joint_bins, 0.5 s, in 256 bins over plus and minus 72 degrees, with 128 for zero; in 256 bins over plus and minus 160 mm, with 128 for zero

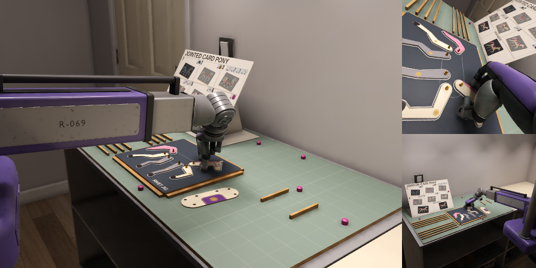R joints -14 83 87 37 -67 -67, 609 253 19, -4 5 -100, 32 95 3, 9, tips 18 26 104, 18 68 105, 7 33 75, -8 29 67, -17 31 59. Torso joints 697. Base. Camera 206 -639 452, 39 86 -33, 91 -41 0

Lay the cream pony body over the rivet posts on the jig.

128 128 128 128 128 128 48 128 126 128 128 131 128 128 130 134 127 130 133 127 128 134 128 128 128 128
